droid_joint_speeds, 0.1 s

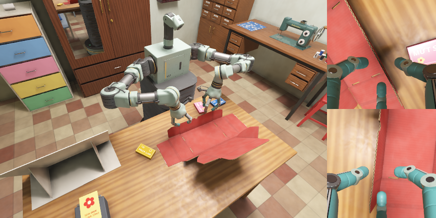R joints 104 53 -95 116 -96 84 -113, 446 -167 116, 5 38 -92, 88 -46 -14, 50, tips 0 -33 147, 28 16 147, -29 17 146. L joints 94 28 -80 114 -117 102 -130, 442 29 113, 7 -25 -97, -99 8 -10, 50, tips 0 33 147, 28 -16 147, -29 -16 147. Torso joints 220. Base. Camera 941 -612 876, -59 37 -71, 53 85 1

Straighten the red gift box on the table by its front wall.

[0.15, -0.24, -0.11, 0.32, -0.35, 0.07, -0.26, 0.65, 0.000, 0.000, 0.000, 0.000, 0.000, 0.000, 0.000, 0.000, 0.000, 0.00, 0.00, 0.00, 0.00, 0.00, 0.00, 0.00, 0.65, 0.000, 0.000, 0.000, 0.000, 0.000, 0.000, 0.000, 0.000, 0.000, 0.000, 0.000, 0.000, 0.00]
